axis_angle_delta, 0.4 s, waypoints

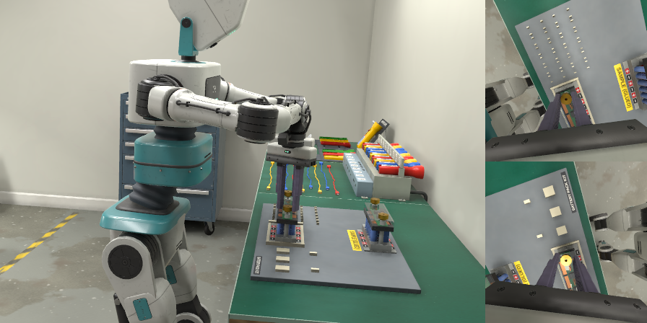R 386 -88 124, 0 0 -100, -93 36 0, 35. L 373 82 122, 0 0 -100, 99 -15 0, 26. Base. Camera 495 -1704 554, -14 97 -19, 99 16 5

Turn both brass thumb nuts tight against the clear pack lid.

right position: 0.0 0.0 -0.3; rotation: 0.21 -0.15 -0.97 0.3
left position: 0.0 0.0 -0.2; rotation: -0.18 -0.37 -0.91 0.1; gripper: 0.0
